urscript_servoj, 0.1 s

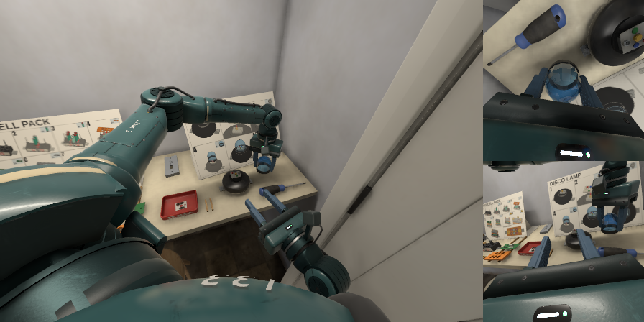R joints 6 9 -50 119 36 -28 -22, 345 154 139, 41 91 0, 91 -41 0, 50. L joints 93 38 -106 77 96 -77 48, 549 236 69, 0 0 -100, -16 99 0, 57. Torso joints 408. Base. Head 33 40. Camera 100 47 495, 64 42 -64, 55 -83 0
servoj([0.1051, 0.1533, -0.8723, 2.0759, 0.6232, -0.4847, -0.3778]) # right
rq_move(140) # right
servoj([1.6257, 0.6597, -1.8442, 1.3493, 1.6684, -1.3445, 0.8315]) # left
rq_move(123) # left
set_torso([0.408])
set_base([0.000, 0.000, 0.0000])
set_head([0.5832, 0.6993])

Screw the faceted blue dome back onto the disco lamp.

servoj([1.6600, 0.7065, -1.8271, 1.3827, 1.6759, -1.3869, 1.2007]) # left
rq_move(145) # left
set_base([0.000, 0.000, -0.0001])
